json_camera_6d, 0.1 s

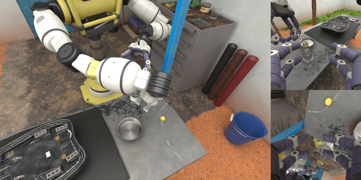R 100 26 885, 3 14 99, -65 76 -9, 48, tips 29 -38 217, 29 35 211, -29 35 211, -29 -36 211. L -23 -116 958, -29 92 -27, -95 -24 21, 110, tips 29 67 234, 29 -68 234, -29 -68 234, -29 67 234. Camera 868, 4 -66 -75
{"right": {"position": [0.100, 0.026, 0.885], "rotation": [0.762, 0.639, -0.109, -0.648, 0.757, -0.087], "gripper": 0.048, "thumb": [0.029, -0.038, 0.217], "index": [0.029, 0.035, 0.211], "middle": [-0.029, 0.035, 0.211], "ring": [-0.029, -0.036, 0.211]}, "left": {"position": [-0.023, -0.116, 0.958], "rotation": [-0.124, -0.320, -0.939, -0.947, -0.243, 0.208], "gripper": 0.110, "thumb": [0.029, 0.067, 0.234], "index": [0.029, -0.068, 0.234], "middle": [-0.029, -0.068, 0.234], "ring": [-0.029, 0.067, 0.234]}}

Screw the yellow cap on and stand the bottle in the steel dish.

{"right": {"position": [0.123, 0.049, 0.898], "rotation": [0.657, 0.728, -0.198, -0.753, 0.619, -0.222], "gripper": 0.045, "thumb": [0.029, -0.039, 0.218], "index": [0.029, 0.034, 0.211], "middle": [-0.029, 0.034, 0.211], "ring": [-0.029, -0.035, 0.211]}, "left": {"position": [-0.011, -0.090, 0.978], "rotation": [-0.091, -0.344, -0.935, -0.958, -0.226, 0.176], "gripper": 0.110, "thumb": [0.029, 0.068, 0.234], "index": [0.029, -0.068, 0.234], "middle": [-0.029, -0.068, 0.234], "ring": [-0.029, 0.068, 0.234]}}
